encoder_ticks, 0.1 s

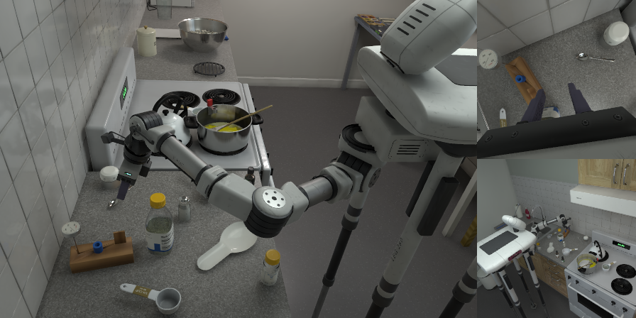R joints -42 95 77 84 97 87 -35, 882 -14 1074, 33 -5 -94, -13 -99 0, 46. Torso joints 679. Base. Camera 685 814 1781, -11 -80 -58, -99 8 7
1574,3133,2928,3006,3153,3037,1645,46,679,0,0,2048

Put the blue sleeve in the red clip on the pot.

1561,3127,2926,2935,3171,3040,1682,46,679,0,0,2048
